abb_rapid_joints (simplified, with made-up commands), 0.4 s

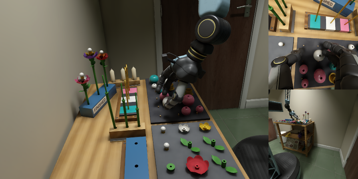R joints -6 44 29 129 60 -37 37, 619 249 872, 51 -1 -86, 18 -98 12, 60, tips 0 -43 176, 30 40 178, 0 40 178, -30 125 157. Torso joints 554. Base. Camera 573 910 1252, 22 -86 -46, -97 -20 -10
MoveAbsJ [-6.3,43.6,28.5,128.8,60.3,-36.7,37.2], v10, fine, tool0;
g_MoveTo 60.0;
Set_thumb [0.0,-43.1,175.9];
Set_index [30.3,40.2,177.7];
Set_middle [0.0,40.2,177.7];
Set_ring [-30.3,124.8,156.9];
Set_torso [553.5];
Set_base [0.0,0.0,0.0];

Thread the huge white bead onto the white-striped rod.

MoveAbsJ [-2.6,42.9,28.9,130.8,50.4,-33.2,35.0], v40, fine, tool0;
g_MoveTo 60.3;
Set_thumb [0.0,-42.8,175.9];
Set_index [30.3,39.8,178.0];
Set_middle [0.0,39.8,178.0];
Set_ring [-30.3,124.6,156.1];
